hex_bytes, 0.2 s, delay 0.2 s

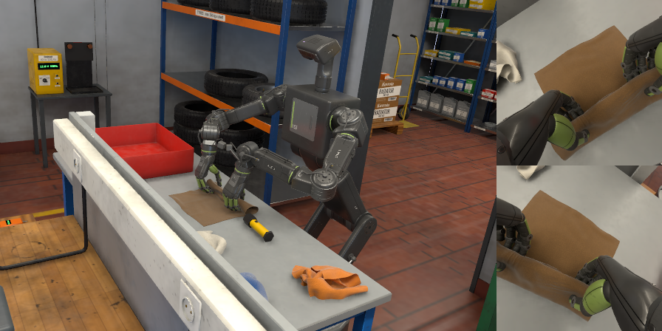R -71 790 1805, 50 85 15, -70 50 -50, 25, tips 15 27 124, 21 67 126, 4 67 125, -12 64 122, -28 66 109. L 22 790 1690, 32 85 43, 71 -51 49, 29, tips 15 -26 125, 21 -71 125, 4 -71 125, -13 -68 122, -28 -70 109. Base. Camera 1670, 3 36 93, 100 -8 0

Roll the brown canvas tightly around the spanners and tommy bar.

8038397D977D7FF7E6A347FE7EE80080081C8018008188018008118008008118008097C97DB88580C81E9DD7FF8118008007F08017F97EC7FE8007ED800800800800800800800
